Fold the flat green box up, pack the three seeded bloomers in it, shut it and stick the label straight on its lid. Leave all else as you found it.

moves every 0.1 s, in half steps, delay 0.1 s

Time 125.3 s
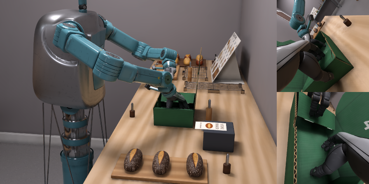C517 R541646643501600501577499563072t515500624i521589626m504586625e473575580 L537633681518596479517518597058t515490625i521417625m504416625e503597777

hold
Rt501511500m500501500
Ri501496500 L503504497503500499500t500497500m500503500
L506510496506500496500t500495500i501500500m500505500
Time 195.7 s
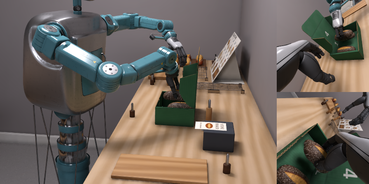C517 R543627657527596496517500599034t516522624i521570625m504571626e471590595 L547601716509598485451518585070t515496624i521411625m504411625e487556800

R507566499
R503562499
R500546500
R500528500
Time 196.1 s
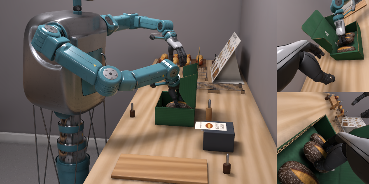C517 R545640657527596496517500599034t516522624i521570625m504571626e470595598 L547601716509598485451518585070t515496624i521411625m504411625e487556800

R500518500
R500516500
R500512500498500499500
hold
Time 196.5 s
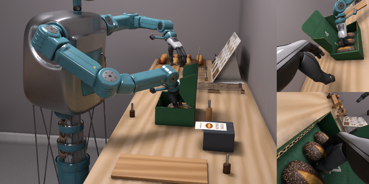C517 R545644657527596496517500599034t516522624i521570625m504570626e469596599 L547601716509598485451518585070t515496624i521411625m504411625e487556800

hold
hold
Rt500496501i500505501m500506501
Rt499484501i500517501m500518501
Rt500477500i500525500m500524500
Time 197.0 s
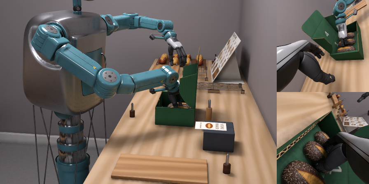C517 R545644657528596495517500599039t515519625i521573626m504573626e469596599 L547601716509598485451518585070t515496624i521411625m504411625e487556800

Rt500480499i500522499m500522499
Rt500485498i500516498m500517498
Rt500490498i500507498m501511498
Ri500500499
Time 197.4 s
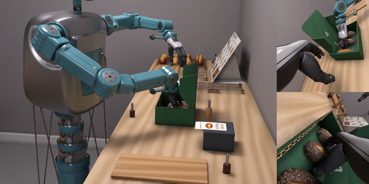C517 R545644657528596495517500599087t515496624i521599625m504599625e469596599 L547601716509598485451518585070t515496624i521411625m504411625e487556800

Ri500497500
Rt500499500i500497501m500501500
Rm500499500
Rt500501500m500498500
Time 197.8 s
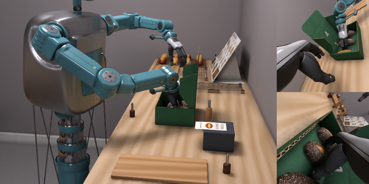C517 R545644657527596495517500599091t515493624i521597625m504602624e469596599 L547601716509598485451518585070t515496624i521411625m504411625e487556800

R500496500t499502500m500497500
R496470500m500497501e504484486
R491440500t500502501
R481412502t500502501m500498501
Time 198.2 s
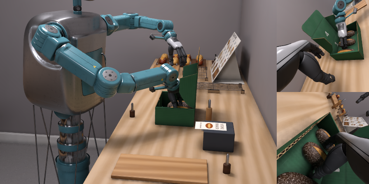C517 R544638657528596495517500599087t515495624i521597625m504598625e470593597 L547601716509598485451518585070t515496624i521411625m504411625e487556800

R469398506
R452400509502504501500
R442410511505510502500
R461416509514524504500
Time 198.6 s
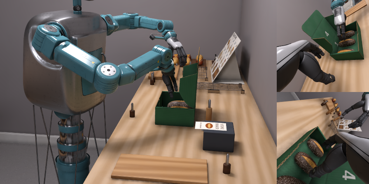C517 R534617659527596496520499598085t515497625i521597625m504597625e469588589 L547601716509598485451518585070t515496624i521411625m504411625e487556800

R491416505522538505500
R508414501525546507500
R511414500525546507500
R513412501526546505500
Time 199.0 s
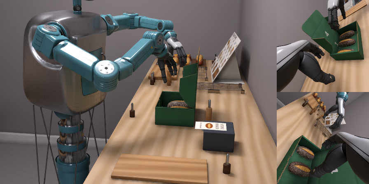C517 R534599659523597504549485586085t515497625i521597625m504597625e470585587 L547601716509598485451518585070t515496624i521411625m504411625e487556800

R513412501526548505500
R515416500526548505500e515470505
R523418497524548504500
R548418496514548502500
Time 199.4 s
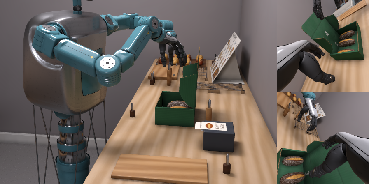C517 R538580660523596514576473559085t515497625i521597625m504597625e473579588 L547601716509598485451518585070t515496624i521411625m504411625e487556800

R574420492505548502500
R590428490500548500500
R598440487500548500500e530414555
R605462486498542499500e520404548
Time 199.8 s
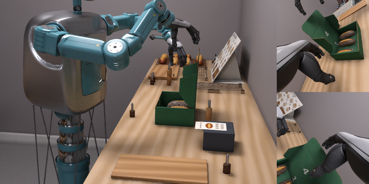C517 R556565658525596508592473528085t515497625i521597625m504597625e480562599 L548601716509598485451518585070t515496624i521411625m504411625e487556800

R610484484499536497500e516404556
R599502486499528497500e511428562
R582508489499524497500e505452571
R570512492501520498500e504462583
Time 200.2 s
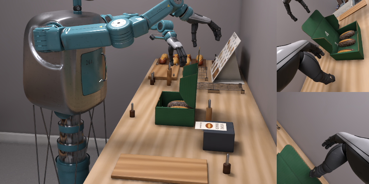C517 R576563655526596502596473507085t515497625i521597625m504597625e483546613 L548601716509598485451518585070t515496624i521411625m504411625e487556800

R550524496501514498500e501480566
R524542504e501500527
R508540506499502497500e501508498
R502522501
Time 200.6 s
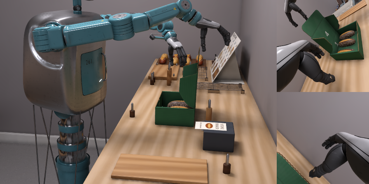C517 R583570655527596500596473501085t515497625i521597625m504597625e483544621 L548601716509598485451518585070t515496624i521411625m504411625e487556800

hold
hold
R495500502
R468498507499500502500e495488458
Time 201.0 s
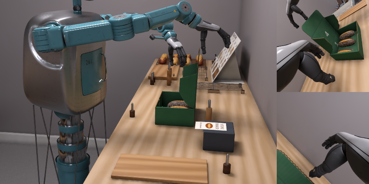C517 R582571656528596500596472501085t515497625i521597625m504597625e483545620 L547601716509598485451518585070t515496624i521411625m504411625e487556800

R438500511e493482429
R421506510500500504500e488482424
R415512512500500509500
R416516515500500509500 L508504493502506501500
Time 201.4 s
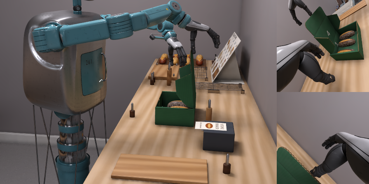C517 R567572658525597500597475501084t515497625i521597625m504597625e481541605 L547601716509598485451518585070t515496624i521411625m504411625e487556800

R420522516500500509500 L520510480504514502500
R424532514500500509500t501499499 L535512467505522502500
R425540514500500509500e493506473 L543516458507530503500
R428546513500498511500t501497499 L545518450509534504500
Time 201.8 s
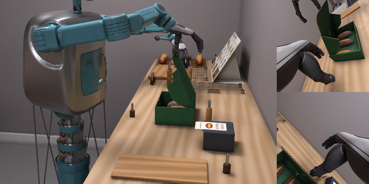C517 R550578661520598500598480500083t515499624i521597625m504597625e479543597 L554604710505599487465514592070t515496624i521411625m504411625e498569792

R432550513500498511500 L542518447510534502500
R436556510500500509500 L539520439508528501500
R440560510501500507500t501496500 L539522430506524501500
R447566511500500509500 L536522422507520499500
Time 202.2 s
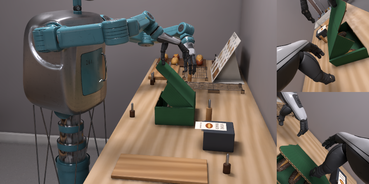C517 R536590663514599500599486501084t515498624i521597625m504597625e478547594 L562608697500600492486508599070t515496624i521411625m504411625e512579773

R452570509499500508500 L533522418507518499500
R456574509499500508500 L529522417507518499500
R462576507501500507500 L529522417507518499500
R469580506501500507500 L524530419507516499500
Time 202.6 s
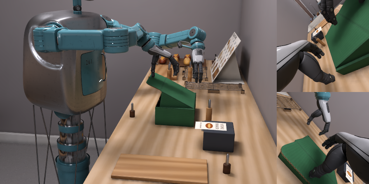C517 R526605665509600500600491501086t515496624i521597625m504597625e479556593 L569613679500600497500503600070t515496624i521411625m504411625e522580752

R474582504 L515542423504514500500
R479584503500500496500t499499499 L501556435503512499500
R483582503500500485500e497548503 L487568450501508498500
R488564501500500476500t499500500 L482566472
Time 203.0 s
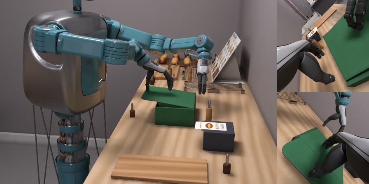C517 R522623666512599500599488501086t516495624i521597625m504597625e478567594 L570624665500600500509500600070t515496624i521411625m504411625e524583736

R493538501499500469500 L487554490
R496524498499500464500t500501500 L493532497
R497522497499500464500 L497514501500502500500
R502520496501500470500 L500502500e501494503
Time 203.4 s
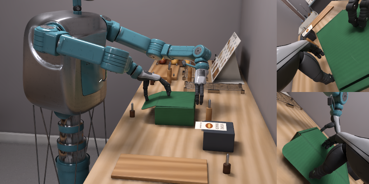C517 R521629666535594500594465501086t515495624i521596625m504597625e477574594 L568632664500600500510500600070t515496624i521411625m504411625e522587736

R503516497500500476500t500502501
R503504499501500494500
R502490501499500517500e505480498
R507476499499502537500t501500500e509456495
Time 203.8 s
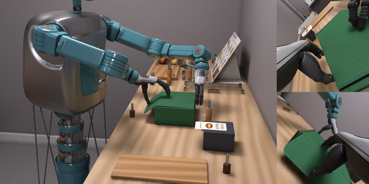C517 R521630666538593500593462501085t515497625i521596625m504597625e477575594 L568632664500600500510500599070t515496624i521411625m504411625e522586736

R511462500498502548500e510446493
R513440500501500542500e508444497
R515422500502498529500e506440496
R521412498e503442497
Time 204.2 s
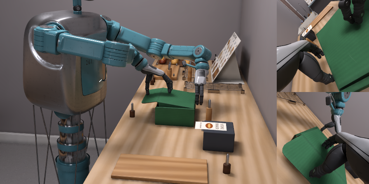C517 R523618666510600500600490501085t515497624i521596625m504597625e479563594 L568632664500600500510500599070t515496624i521411625m504411625e522586736

R524412496e502448501
R532414493500500496500e500452500
R536418492501500494500
R508440493503486503500
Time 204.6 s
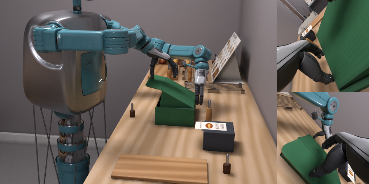C517 R529600664510599500599490501085t515497624i521596625m504597625e479552593 L568632664500600500510500599070t515496624i521411625m504411625e522586736

R464470492508464517500
R439486490511450525500
R434492490512448527500
R433494494514448528500
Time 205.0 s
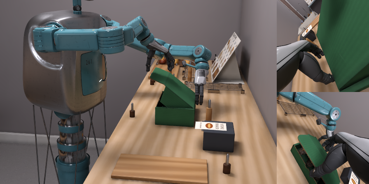C517 R519595663494600507595504532085t515497624i521596625m504597625e473552582 L568632664500600500510500599070t515496624i521411625m504411625e522586736

R432494495514448528500
R433494494511446529500
R433494494511446529500
R443496496511456525500
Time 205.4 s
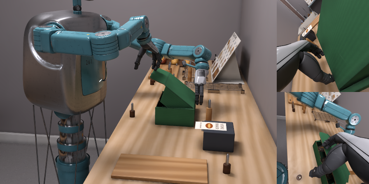C517 R503593662470595509573517566085t515497624i521596625m504597625e470557576 L568632664500600500510500599070t515496624i521411625m504411625e522586736

R455498497509466519500
R472498498505480513500
R489500500501492507500
R497502501499498502500
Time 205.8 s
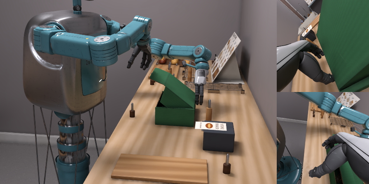C517 R497592661460591507559520578085t515497624i521596625m504597625e469560576 L568632664500600500510500599070t515496624i521411625m504411625e522586736

hold
R500500500
hold
R504502500499500502500
R517510497501500507500 L499500502500498500500
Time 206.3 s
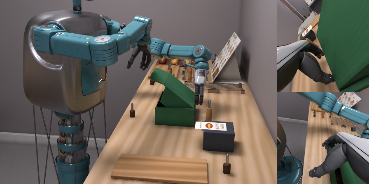C517 R497592661460591507559520578085t515497624i521596625m504597625e470560576 L568632664500600500510500599070t515496624i521411625m504411625e522586736

R528518495501498512500 L497500503
R536526494e508510512 L497500503
R536534494499500497500 L497500503
R527542495499500488500
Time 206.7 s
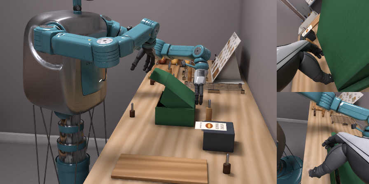C517 R502597660455589507557523579085t515497624i521596625m504597625e471562579 L568632664500600500509500600070t515496624i521411625m504411625e522586737

R520550496499500484500
R520554496497502483500 Li501500500
R522554495495504482500m497505499 Li502500500
R527550495497504483500m497506499 Lt504501501
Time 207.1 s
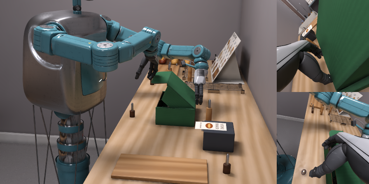C517 R506607660465594505559517579083t515497624i521596625m507593626e470567578 L568632665500600500509500600069t512495624i520411625m504411625e522586737

R532544493498502486500m496506499 Lt505501501
R538540493497502488500m496506499
R543534493497502488500 Lt505501500i502500500
R545528494496502480500m497504500 Lt503500500i501502500
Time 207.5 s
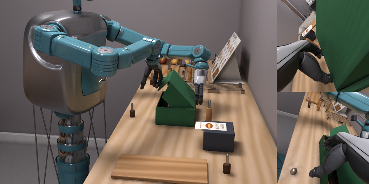C517 R514616658475597504561513578084t515497624i521596625m504597625e470571579 L568632665500600500509500600070t514496625i521411625m504411625e522586737

R541524492496502474500e500502500 Lt502496500i500504500m500502500
R531520494495502472500 Lt501492500i500506500m500503500
R514514498496500476500 Lt501494500i500504500m500502500
R486506502497500488500m499501500 Li500501500
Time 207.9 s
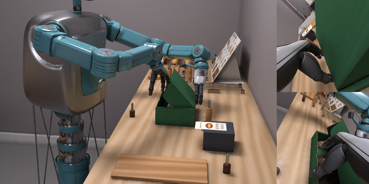C517 R522621657493600501563504578086t515497624i521596625m503599625e469572578 L567632665500600500509500600064t514492625i521414625m504413625e522586737

R457498507 Lt501500500m500499500
R433492511m500500499 Lt501501500i500499500
R421484515501502503500m501499500 Lt501502500
R422470513500504504500 Lt501502500i501499500m500499500
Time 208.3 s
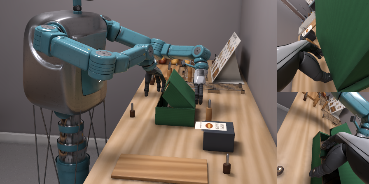C517 R512620659496600500563502578086t515497624i521596625m503599625e466573574 L567632665500600500509500600063t514491625i520413625m504412625e522586737

R434452514499506506500m501498500 Lt501502500
R459434512499514506500m501498500 Lt501502500i501498500m500499500
R483422512499524506500e519448511
R508418510499530506500 Lt501502500
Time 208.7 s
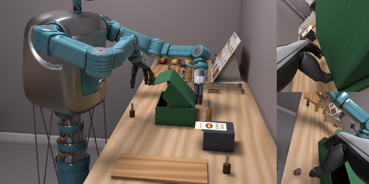C517 R500609661493600501569504572085t515497624i521596625m504597625e467565574 L567632665500600500509500600066t514493625i521413625m504412625e522586738

R523424508498530504500 Li500499500
R524438506497526501500
R515458505498518499500
R508480501500510500500
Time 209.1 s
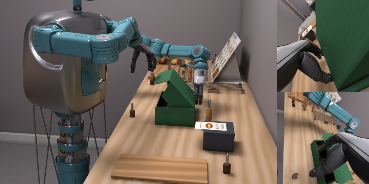C517 R504594663491600501582507557085t515497624i521596625m504597625e471556578 L567632665500600500509500600067t514494625i521412625m504411625e522586738

hold
R500500500500500500500
R500500500
hold
hold
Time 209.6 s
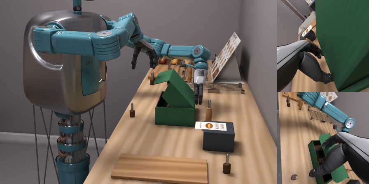C517 R504592663491600501584507554085t515497624i521596625m504597625e471556579 L567632665500600500509500600067t514494625i521412625m504411625e522586738

R511502500499506497500
R526504501501516494500
R543508502500526489500
R556510503500532487500
